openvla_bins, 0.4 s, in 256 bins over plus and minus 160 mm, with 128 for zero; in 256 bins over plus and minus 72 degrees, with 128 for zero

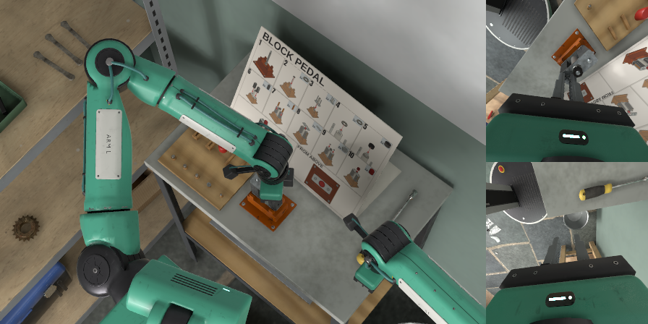R 276 237 1684, 5 40 91, 65 -71 27, 29. L 71 69 1850, 6 40 91, 10 -91 39, 10. Base. Camera 1857, -7 -40 -91

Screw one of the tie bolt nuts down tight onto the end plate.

128 128 128 128 128 128 67 128 128 128 128 128 128 59 128 128 128
